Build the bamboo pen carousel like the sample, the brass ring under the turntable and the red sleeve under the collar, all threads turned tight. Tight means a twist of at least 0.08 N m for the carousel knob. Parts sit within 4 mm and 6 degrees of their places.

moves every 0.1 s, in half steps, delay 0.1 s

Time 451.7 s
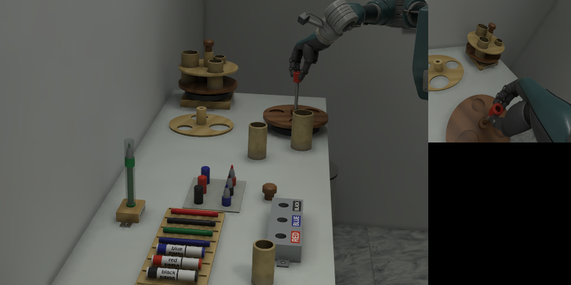C521 R562639753478597492461499592015t516532624i524563625m505560625r490543556l478542551e641599791

hold
hold
hold
R500506496
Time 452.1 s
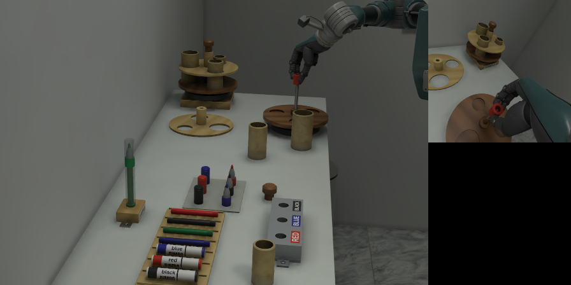C521 R562640753478597492461498592015t516531624i524563625m505560625r490543556l478542551e641599791

R502520496500500502500
R502536498
R500550498t501510497i499494498m501496498
R500558498
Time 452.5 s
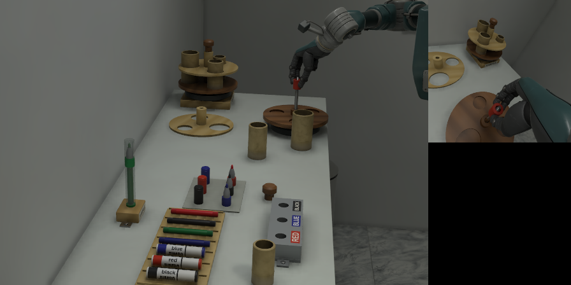C521 R562646753478597492461498592015t515531624i524563625m506560625r490543556l478542551e642602791

R500560496
R502556496502500502500
R500542498
R500526498
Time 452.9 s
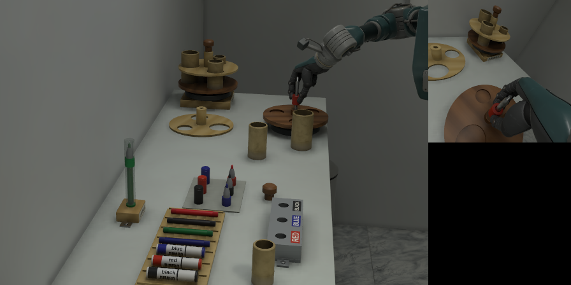C521 R562657753477597493461498592016t515531624i524563625m506561625r490543556l478542551e643607790

R500514498
R500508496
hold
Rt501513496m499495498
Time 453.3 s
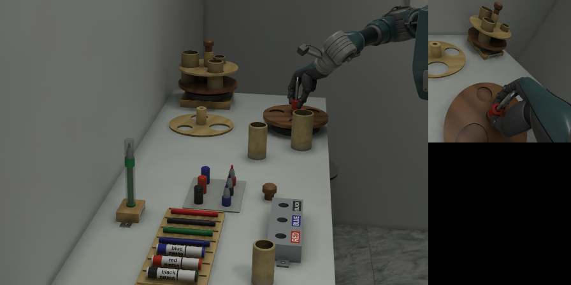C521 R562659753476597493461497592016t515531624i524563625m506561624r490543556l478542551e643608790

Rt501514496i499493498m499494498
Rt501516495i499492498m500493498
Rt501513496i499493498m500494498
R502500498t501505499i499498499m500498499
Rt500499500i500501500m500501500
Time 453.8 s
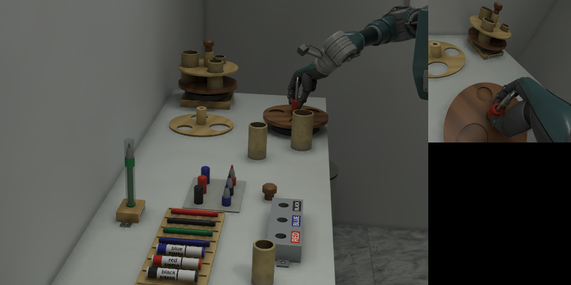C521 R562659753476597493461497592016t515531624i524563625m506560625r490543556l478542551e643608790

R502498496t500499500i500501500m500502500
R500494496t500498500i500502500m500502500
R500484496t500498500i500502500m500503500
R500472498t500495500i500505500m500506500r500500501l500500501
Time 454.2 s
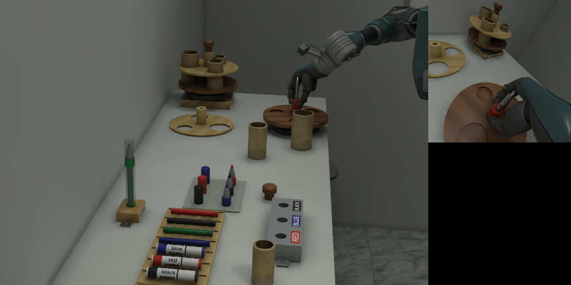C521 R562658753477597493461497592021t515529624i524566625m506563625r490543556l478542551e643608790

R500450498t500491500i500509500m500511500r500498504l501498503
R500428498t500492500r500499503l501497504
R500408498r500498506l500499504
R496400498500498500500r500500504l500500503
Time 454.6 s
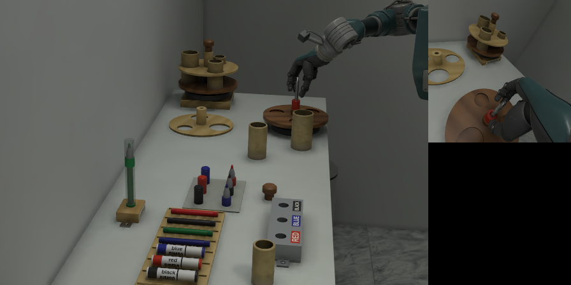C521 R562645753477597493461497592039t515520624i524574625m506574625r490541560l478540555e642602791

R464420499502486496500t500499500r500500504l500500503
R426454500504474494500m500501500r500500502
R398482502507466492500r500500502l500500502
R392492502506462494500l501500501
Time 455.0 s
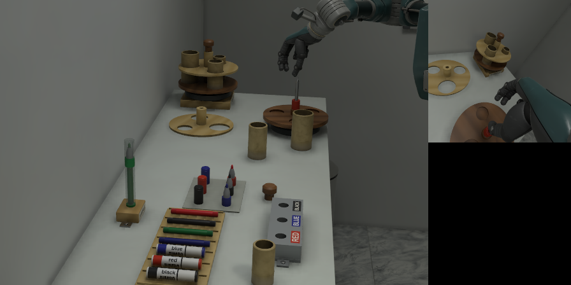C521 R550634753481598492448497585040t515520624i524575625m506575625r490541564l478540558e635596790

R394496502506462494500r500499501l501500501
R396500502506462496500r500499501
R394500502506462496500
R392502502506462494500
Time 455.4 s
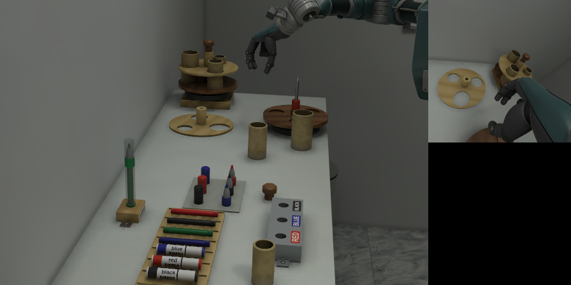C521 R529633754487599492427496569040t515519624i524575625m506575625r490540566l479540559e624595785

R392504500508462495500
R394512500508462497500
R398524500506462496500
R406540503506462496500
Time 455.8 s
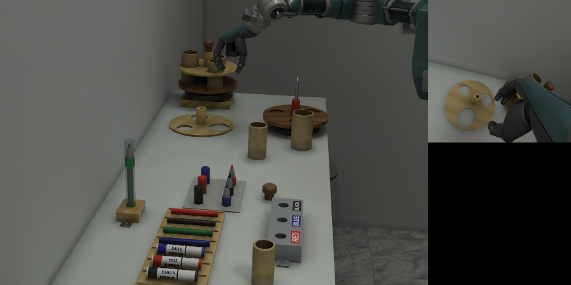C521 R507635754494600494412497547040t515519624i524575625m506575625r490540566l479540559e610594777

R418560502506462494500
R434578499508464495500
R456586499506466496500
R476582498506470498500
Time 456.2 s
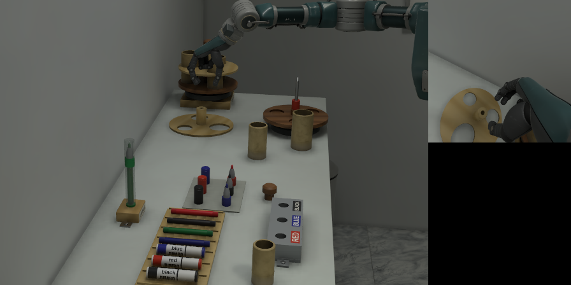C521 R493649754499600497403500523040t515519624i524575625m506575625r490540566l479540559e600599767

R492568499504478498500
R500550496504488498500
R502528498502494500500
hold
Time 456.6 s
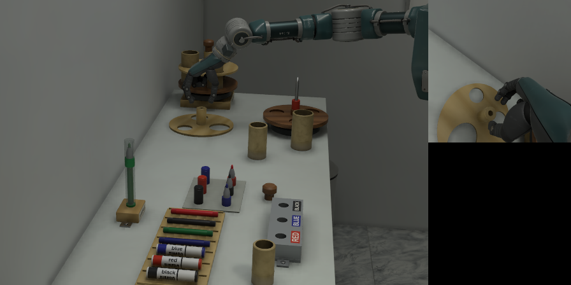C521 R492660754501600500401501512040t515519624i524575625m506575625r490540566l479540559e599604764

hold
hold
R500520494
R498540494502500500500
R500544494
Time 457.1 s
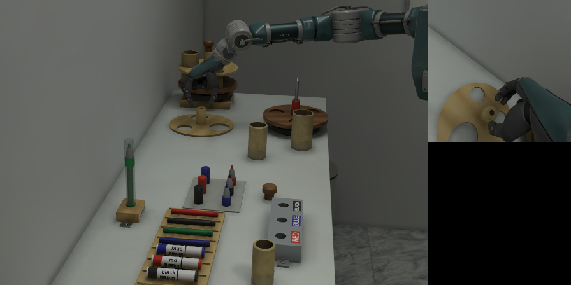C521 R492662754500600499401500512040t515519624i524575625m506575625r490540566l479540559e598607763

R500530498
R502514498
hold
hold
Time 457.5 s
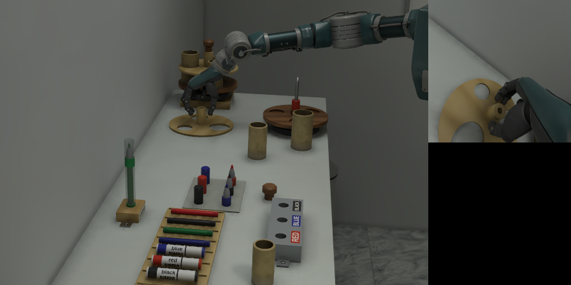C521 R492668754500600500401500512040t515519624i524575625m506575625r490540566l479540559e598608763

hold
Rt500504500i500495500m500496500
hold
Rt500504500i500495500
Rt500503500i500495500m500496500
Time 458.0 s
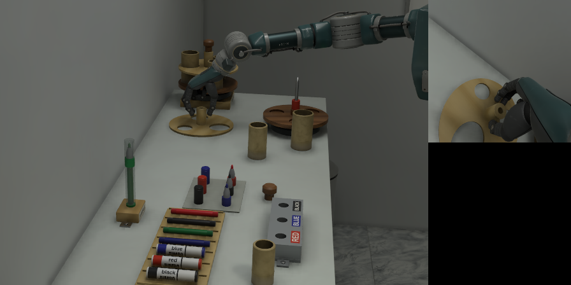C521 R492668754500600500401500512033t515523624i524570625m506571625r490540566l479540559e598608763

Rt500503500i500495500
Rt500503500i500495500m500496500
Rt500503500i500495500m500496500
Rt500499500i499500500m500496501
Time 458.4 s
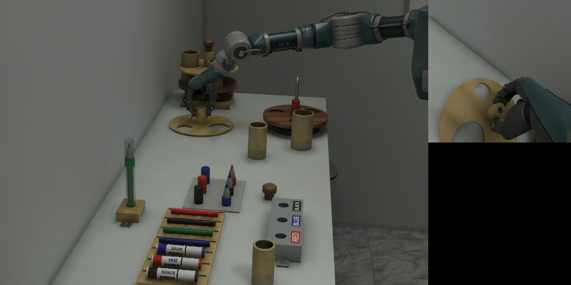C521 R492668754500600500401500512026t515525624i524565626m506567625r490540566l479540559e598608763

Rm500496501
Rm500496500
Rt500501500i500499500m500499500
Rt501508499i500496499m500497498r500500499
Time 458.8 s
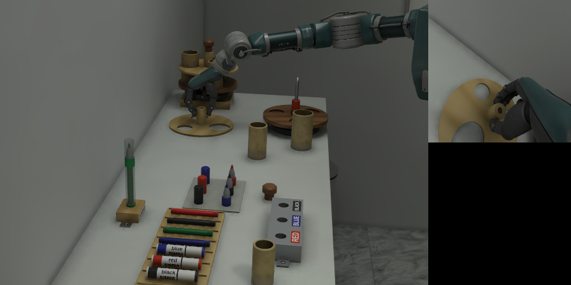C521 R492668754500600500401500512026t515524624i523565625m506563626r490540566l479540559e598608763

Rt501512498i500494499m500496498r500500497l500500497
hold
R502492496t501511497i499494498m500495498r500500497
R500480496t501513497i499493498m500494498r500500497l501501498
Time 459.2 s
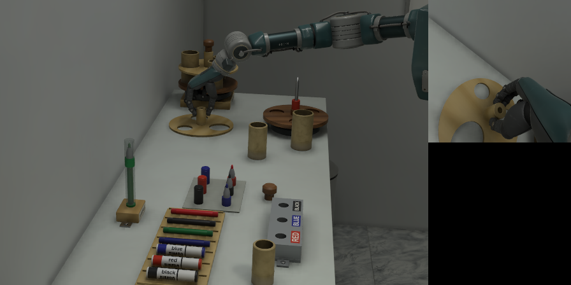C521 R492668754500600500401500512022t515526624i524564625m506563625r490540563l479540556e598608763

R500458496500502500500t501514496i499492497m500493497l501501498
R500432496t501515496i499491497m500492497r500500497l501501498
R504410498500510500500t501517495i499490497l500500498
R508396497500522500500t501519495i498489497m500491497r500501497l500500498
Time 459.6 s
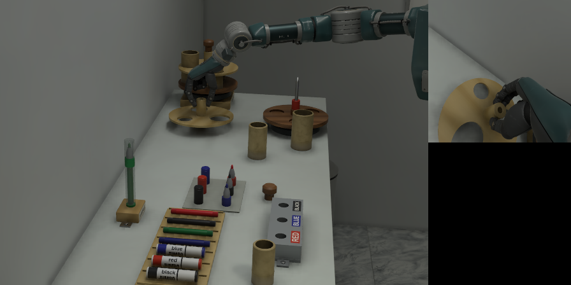C521 R492656754500600500401500515021t515527624i524564625m506562625r490540559l479541554e599602765

R516388495500534500500t502521494i498488497l500500498
R527388494502538500500t502522493m499490496
R544396495502538500500i498488496r499501499l500501499
R565408495500538500500t503522493l500501499
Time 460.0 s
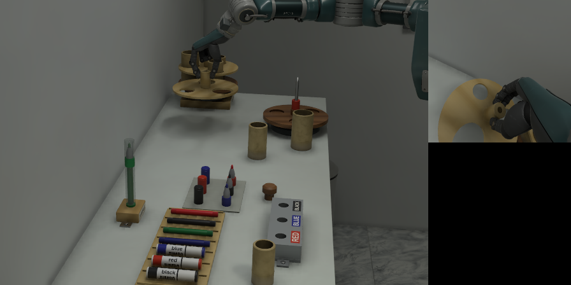C521 R497634754500600501408500538020t515527624i524563626m506562625r490541557l479541552e601590769

R585426497500538500500
R599446494500538498500r500501499e545476538
R607470492500538498500
R613486493500538498500
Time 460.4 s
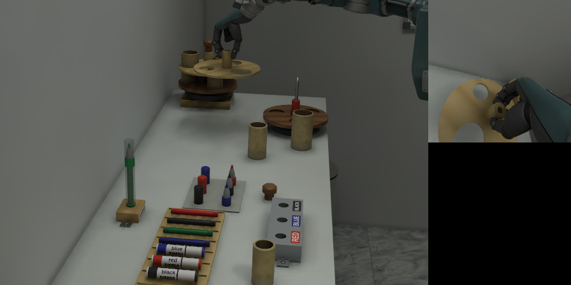C521 R516623753499600500421499562020t515527624i524563625m506561625r490542556l478542551e610584777

R615496493500538498500
R617502491500536498500
R615504491500536498500
R615504491498538498500e548492526
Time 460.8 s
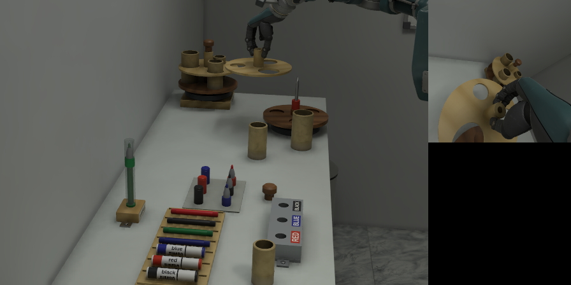C521 R539622753499600501440498580020t515527624i524563625m506561625r490542556l478542551e621583784

R609506493498536498500e545474520
R595508493500532496500e541456515
R575512494500524496500e531460508
R551516494498518498500e524464504
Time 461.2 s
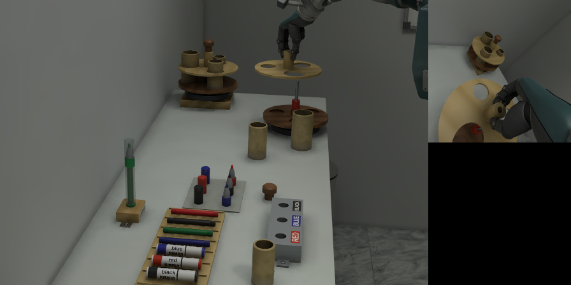C521 R558624753499600501459499591020t515527624i524563625m506561625r490542556l478542551e629577787

R529516494498512498500e514480503
R512508497e506488500
hold
hold
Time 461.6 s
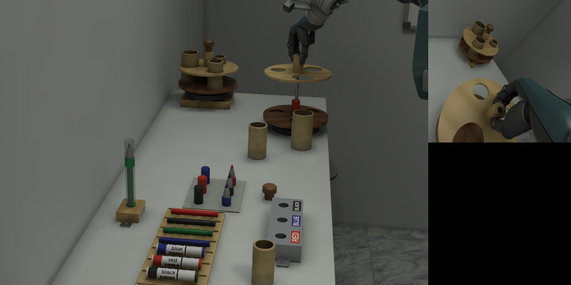C521 R561626752500600500464500593020t515527624i524563625m506561625r490542556l478542551e630573787

R502500496
R502504496502504500500
R504508498502506500500
R502510498i497487495r500501500
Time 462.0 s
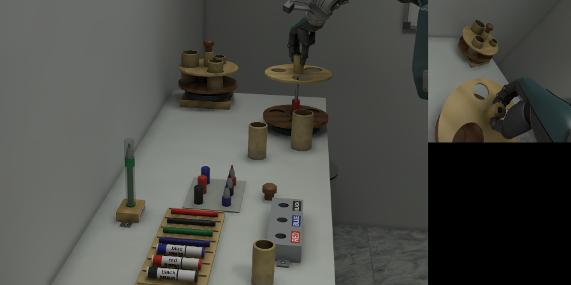C521 R562627752500600501466499594020t515527624i524563625m506561625r490542556l478542551e630574787

R502510498500502500500
R502510496
R502512496
R500512496
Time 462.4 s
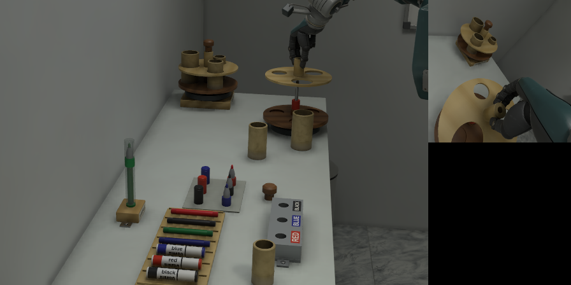C521 R562629752500600501467499594020t515527624i523563625m505561625r490543556l478542551e629575787

R500510498
R500510498
R502510496
R502512496
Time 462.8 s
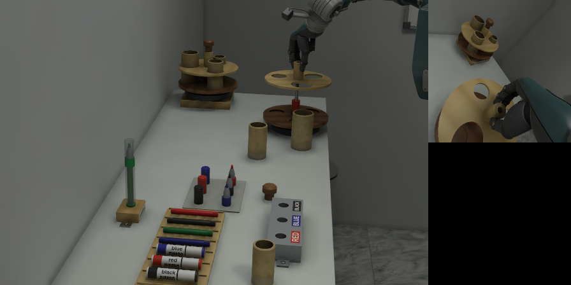C521 R562632753500600501467499594020t515527624i523564625m505561625r490543556l478542551e629576787

R500510496
R500508496m500492497
R500504496
hold
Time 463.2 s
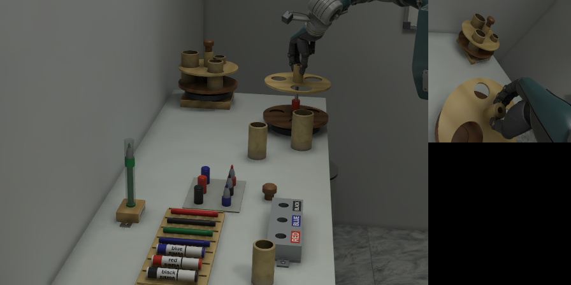C521 R562634753500600501467499594020t515527624i523564625m505561625r490543556l478542551e629577787

hold
hold
R500504498500498498500
R500518498498496496500
R500534498496496496500
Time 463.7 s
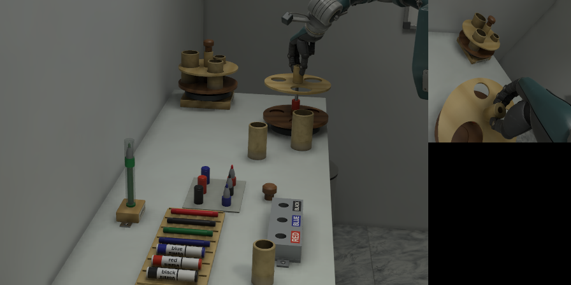C521 R562635753501600500465500594020t515527624i523564625m505561625r490543556l478542551e629578787

R500548498
R502548498500498500500
R500536496
R502522496
